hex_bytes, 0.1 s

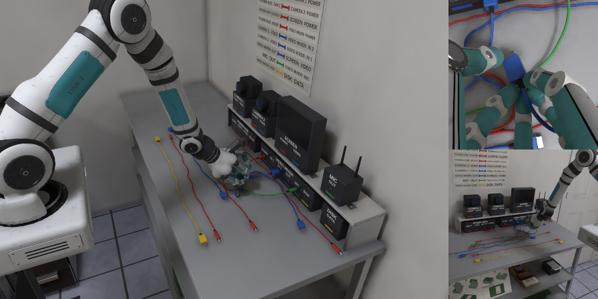R 62 679 896, 64 74 22, -47 60 -65, 27, tips 0 -44 147, 12 -3 148, 7 9 148, -6 9 148, -12 -3 148. Base. Camera 755, 0 53 85, 100 0 0

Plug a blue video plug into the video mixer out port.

8397F285B8568458BBD97800800800800800800800800800800800800800800800800800800
